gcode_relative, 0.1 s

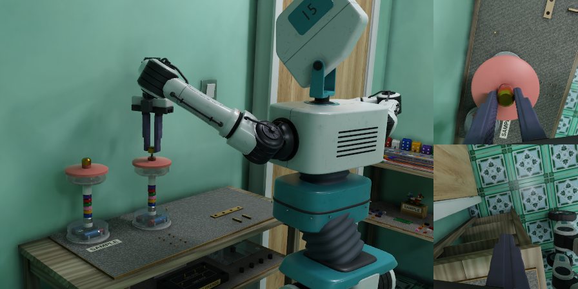R 420 -319 107, 0 0 -100, -98 18 0, 0. L 494 316 272, 0 0 -100, -87 -50 0, 27. Base. Camera -855 1059 621, 78 -58 -21, -59 -81 3

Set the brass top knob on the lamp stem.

T1 G91 G1 X0.0 Y0.0 Z0.0 A0.0 B0.0 C0.0 S0.4
T2 G91 G1 X-0.5 Y-0.4 Z-2.3 A0.0 B0.0 C0.0 S0.0
